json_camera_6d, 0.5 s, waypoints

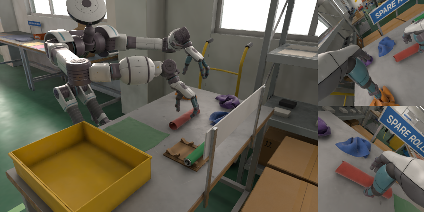R 146 27 1258, -1 91 42, 80 27 -54, 75, tips 22 11 153, 30 106 155, 6 106 155. L 220 -200 1438, -1 91 42, -82 -25 51, 119, tips 22 14 152, 30 -130 154, 6 -130 154. Base. Camera 1465, 1 -91 -42
{"right": {"position": [0.146, 0.027, 1.258], "rotation": [0.605, -0.328, 0.726, 0.796, 0.265, -0.544], "gripper": 0.075, "thumb": [0.022, 0.011, 0.153], "index": [0.030, 0.106, 0.155], "middle": [0.006, 0.106, 0.155]}, "left": {"position": [0.220, -0.200, 1.438], "rotation": [-0.565, 0.343, -0.751, -0.825, -0.248, 0.508], "gripper": 0.119, "thumb": [0.022, 0.014, 0.152], "index": [0.030, -0.130, 0.154], "middle": [0.006, -0.130, 0.154]}, "base": [0.000, 0.000, 0.000]}

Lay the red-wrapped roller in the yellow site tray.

{"right": {"position": [0.146, 0.056, 1.271], "rotation": [0.605, -0.327, 0.726, 0.796, 0.264, -0.544], "gripper": 0.074, "thumb": [0.022, 0.010, 0.153], "index": [0.030, 0.107, 0.155], "middle": [0.006, 0.106, 0.155]}, "left": {"position": [0.221, -0.200, 1.438], "rotation": [-0.565, 0.343, -0.751, -0.825, -0.248, 0.508], "gripper": 0.119, "thumb": [0.022, 0.014, 0.152], "index": [0.030, -0.130, 0.154], "middle": [0.006, -0.130, 0.154]}, "base": [0.000, 0.000, 0.000]}
